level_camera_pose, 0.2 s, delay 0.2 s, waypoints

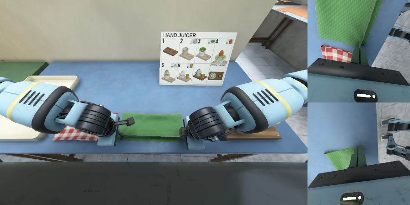R 142 462 143, 0 99 13, -1 13 -99, 2. L -163 464 155, 0 99 13, 1 13 -99, 2. Base. Head 0 54. Camera 495, 0 81 59, 100 0 0
R536616286500599513499513401002 L459616289500599513501513401002 B500500500 E500500

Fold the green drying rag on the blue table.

R536616285500599513499513401000 L459616288500599513501513401000 E499500
